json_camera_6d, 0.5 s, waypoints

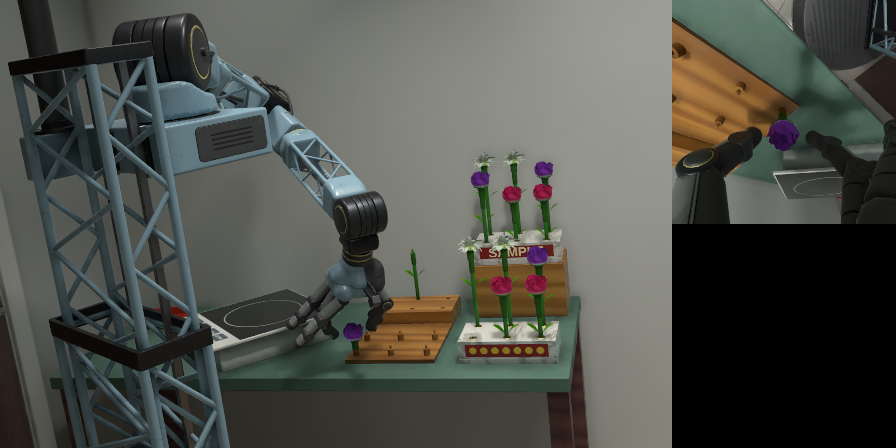R 35 212 1791, -4 82 57, -94 15 -29, 59, tips 0 -42 176, 30 124 157, 0 40 178, -30 122 159. Camera 666, -13 -97 -21
{"arm": {"position": [0.035, 0.212, 1.791], "rotation": [0.327, 0.546, -0.771, -0.944, 0.154, -0.292], "gripper": 0.059, "thumb": [0.000, -0.042, 0.176], "index": [0.030, 0.124, 0.157], "middle": [0.000, 0.040, 0.178], "ring": [-0.030, 0.122, 0.159]}}

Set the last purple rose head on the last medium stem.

{"arm": {"position": [0.035, 0.216, 1.792], "rotation": [0.328, 0.545, -0.772, -0.944, 0.155, -0.291], "gripper": 0.041, "thumb": [0.000, -0.033, 0.176], "index": [0.030, 0.124, 0.157], "middle": [0.000, 0.031, 0.178], "ring": [-0.030, 0.125, 0.156]}}
